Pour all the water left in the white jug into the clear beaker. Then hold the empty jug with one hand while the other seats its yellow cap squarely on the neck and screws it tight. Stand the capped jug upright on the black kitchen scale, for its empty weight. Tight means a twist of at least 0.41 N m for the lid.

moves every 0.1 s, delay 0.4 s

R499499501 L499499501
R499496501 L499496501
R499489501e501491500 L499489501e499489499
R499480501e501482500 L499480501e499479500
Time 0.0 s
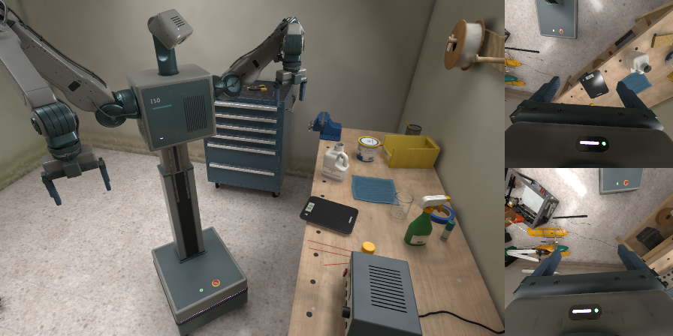C534 R387626407500600500586500550110e331522459 L536611535500600500586500550110e543558625

R499471501e501474501 L499471501e498470500
R499467501e501470502 L499467501e495464500
R499467501e501470502 L499467501e495465500
R498471501e501472499 L499471501e499471499
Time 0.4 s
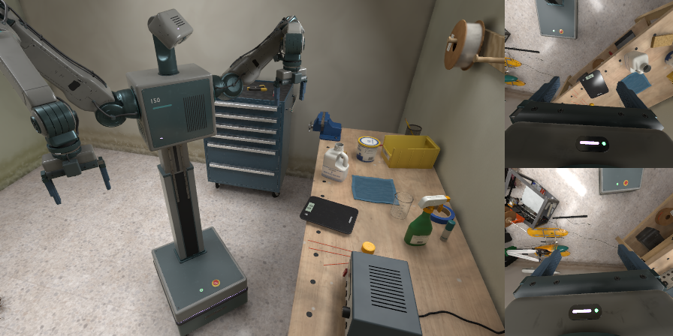C534 R387624407500600500586500550110e331520459 L536609535500600500586500550110e542555625

R498479501e501476495 L499479501e507482499
hold
hold
hold
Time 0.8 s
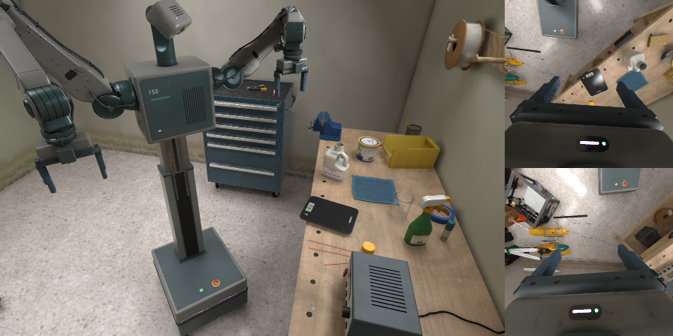C534 R387613407500600500586500550110e331511460 L536598535500600500586500550110e541545625

hold
hold
hold
L499513492499494505500
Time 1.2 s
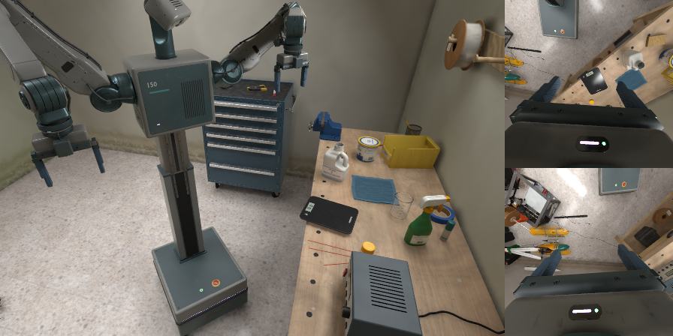C534 R387611407500600500586500550110e331507459 L536596535500600500586500550110e543543625

L500528482497487510500
R500499500 L501546471497479516500
L502557465497474520500
L501563464497471522500
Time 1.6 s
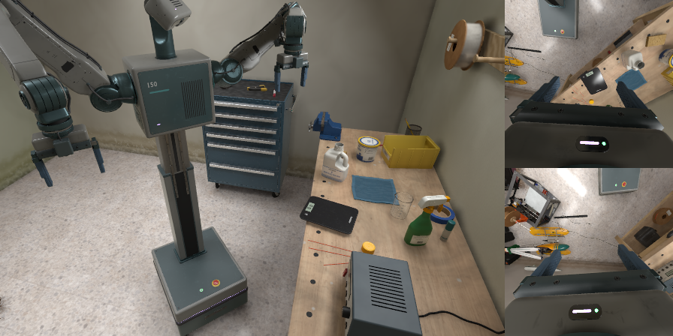C534 R387611407500600500586500550110e331507459 L536597535499600500586501551110e544544625

L498566465498469523500
L496567467498467523500
L495567469499465522500
L495568471499464522500
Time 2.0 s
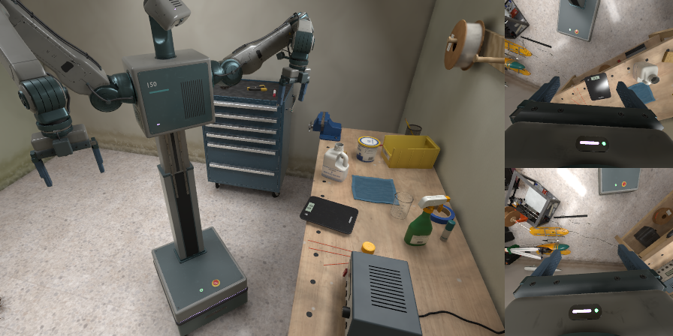C534 R387611407500600500586500550110e331507459 L537616523478597494566520573110e556557618

L497568472499463521500e506559499
L500570473498462521500e501559504
L504571476497461520500e499541504
L507571480496460519500e497529506
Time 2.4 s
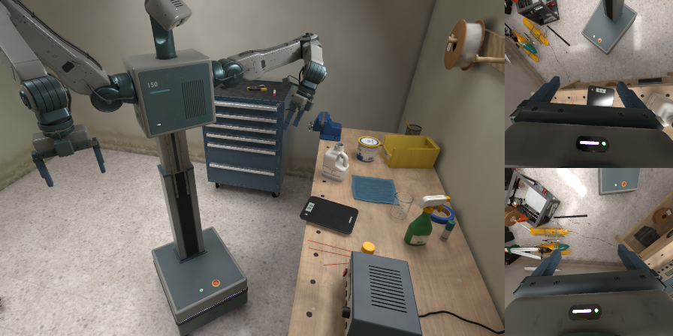C534 R387611407500600500586500550110e331507459 L536634514461590483533531589110e563577614

L510571485495459518500e490538513
L513571490493457516500e486540518
L516570495491456515500e477552526
L520567503489454513500e473547529
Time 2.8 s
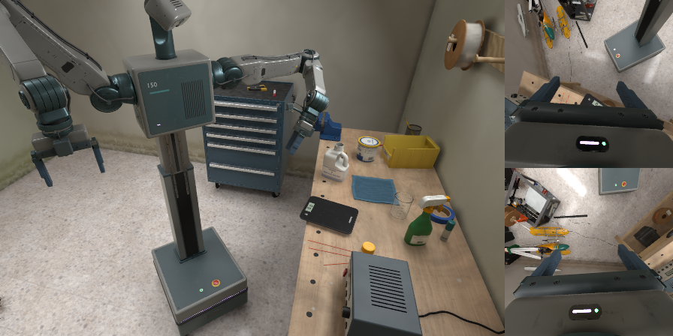C534 R387611407500600500586500550110e331507459 L536657506452580463487536593110e563592615

L523564511488453512500
L525557521487453510500
L526551529486453508500
L526543539486453506500
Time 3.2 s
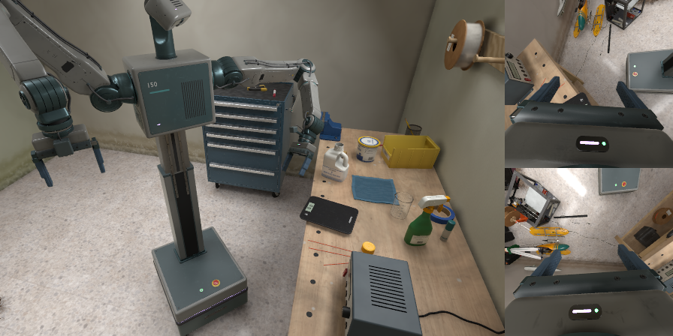C534 R387611407500600500586500550110e331507459 L542682503466566433436536568110e558607621

L527537547485453504500
L526529556485454503500
L525523563484454502500
L523517571483455501500
